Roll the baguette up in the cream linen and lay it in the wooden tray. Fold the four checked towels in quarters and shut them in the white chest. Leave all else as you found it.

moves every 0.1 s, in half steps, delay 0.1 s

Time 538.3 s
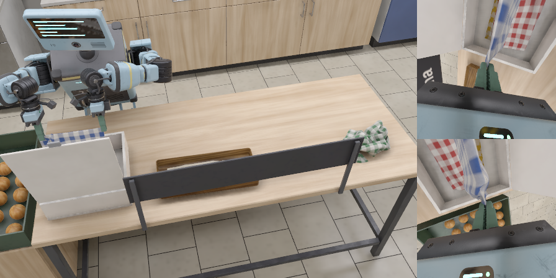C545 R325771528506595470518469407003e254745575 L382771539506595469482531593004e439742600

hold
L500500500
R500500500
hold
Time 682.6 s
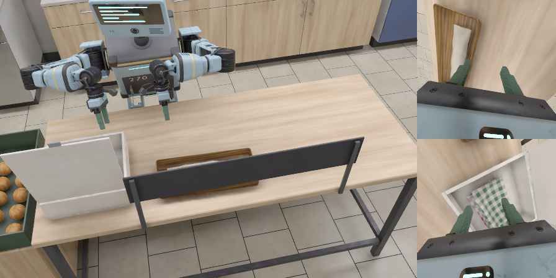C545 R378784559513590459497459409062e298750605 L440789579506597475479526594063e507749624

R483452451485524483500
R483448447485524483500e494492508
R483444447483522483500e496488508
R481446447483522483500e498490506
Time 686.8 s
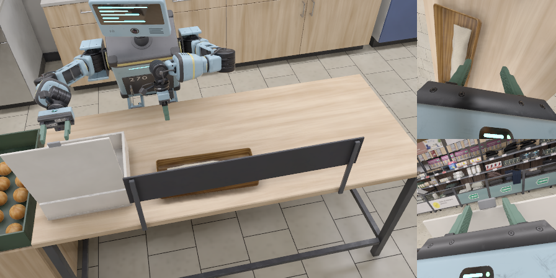C545 R366724478520503402402500480065e317754593 L440790578506597475479526594063e507749624

R506498462e549490491
R503498476498502500500e532492494
R501500488
hold
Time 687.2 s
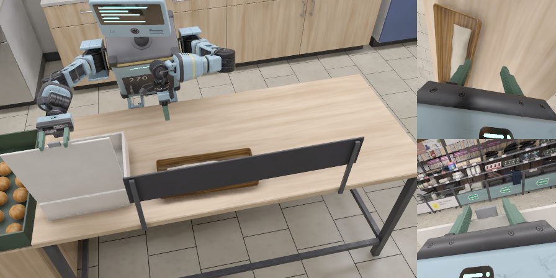C545 R367724471519502402402499481065e326752591 L440789578506597475479526594063e507749624

hold
hold
R500500500500500500494
hold
R500500500500500500494
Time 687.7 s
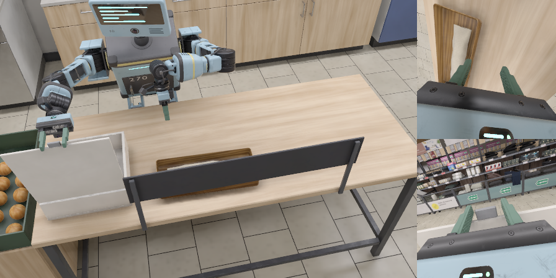C545 R367724471519502402402499481059e327752591 L440789579506597475479526594063e507749624

hold
R500500500500500500494
hold
R500500500500500500494
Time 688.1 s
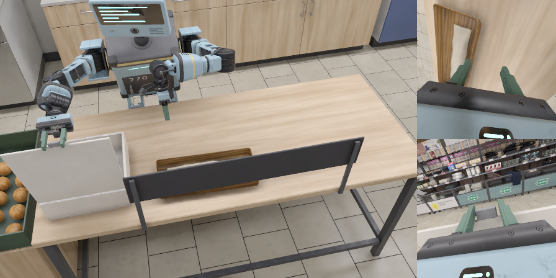C545 R367724471519502402402499481047e327752591 L440789579506597475479526594063e507749624

hold
R498500500500500500494
hold
hold
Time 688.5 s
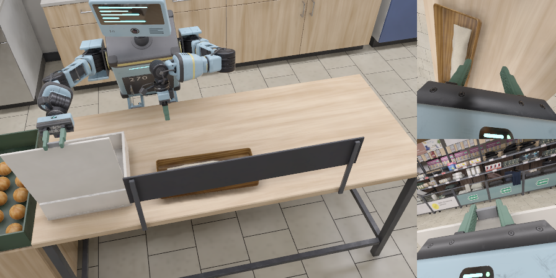C545 R367724471519502402402499481040e327752591 L440789579506597475479526594063e508749624

R498500500
R498500500500500500494
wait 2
R496500504502500500500
R495498510
R493498518504500500500
R493498526
R492496528506500500500
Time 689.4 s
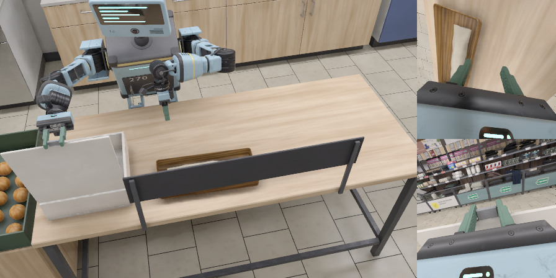C545 R367724473519503402402499481040e325752591 L440790578506597475479526594063e508749624

R492498528508500500500
R492498530508500500500
R492496534506500500500
R490496538508500500500
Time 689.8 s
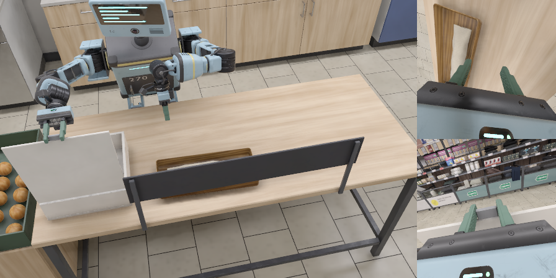C545 R366723479519508402402499481040e319751593 L440790578506597475479526594063e508749624

R490498542508500500500
R490498545508500500500
R489498549510500501500
R489500551512500501500
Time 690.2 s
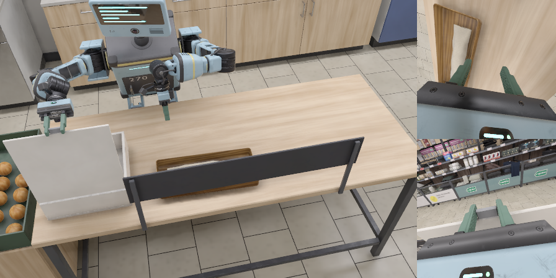C545 R364723488519513403402499481040e312751596 L440790578506597475479526594063e508749624

R489500551510500501500e465490522
R489502553510500501500
R489502555512500501500
R489502553512500501500
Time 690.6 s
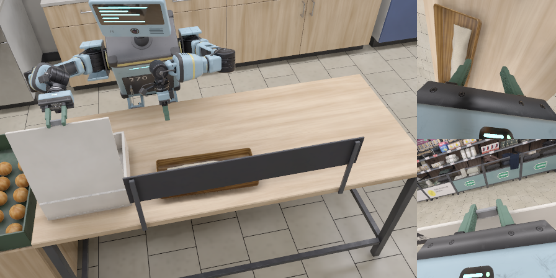C545 R362724497518520404402499481040e305750601 L440790578506597475479526594063e508749624

R489502553510500501500
R489504553510500501500
R489506555512500501500
R489508555512500501500e473496523
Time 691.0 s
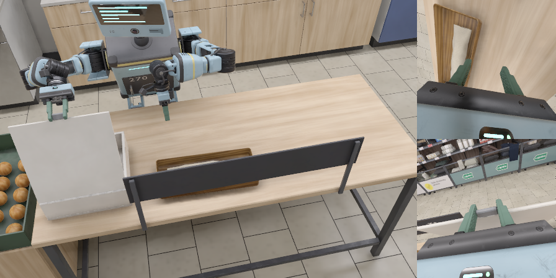C545 R360726509518529406402499481040e299750604 L440790578506597475479526594063e508749624

R489508555510500501500e475492523
R489510553510500501500
R489510553510500501500
R489512553512500501500
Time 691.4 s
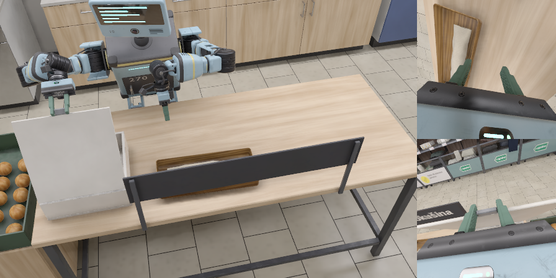C545 R358729518517536408402499481040e294750609 L440790578506597475479526594063e508749624

R491512552512500501500
R491514552510500501500
R491516552510500501500
R489518553512500501500
